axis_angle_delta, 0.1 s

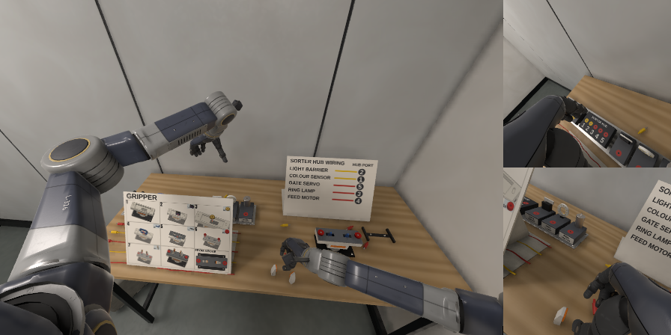R 453 -22 98, -8 31 -95, 96 28 1, 20, tips 15 22 124, 16 72 125, 6 43 75, -10 40 66, -21 39 60. L 636 285 384, 13 -8 -99, -36 -93 3, 96, tips 15 12 123, 21 -106 124, 4 -106 125, -13 -107 122, -28 -104 102. Base. Camera 119 20 755, 77 18 -61, 22 -98 0

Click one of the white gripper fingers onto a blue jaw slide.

right position: -0.5 0.4 -0.9; rotation: 0.53 0.59 0.60 1.2; gripper: 1.4; thumb: 0.0 0.2 0.0; index: 0.0 -0.2 0.0; middle: 0.0 0.0 -0.1; ring: 0.0 0.0 0.1; little: 0.0 0.1 0.0
left position: 0.0 0.0 0.0
base: 0.0 0.0 0.0
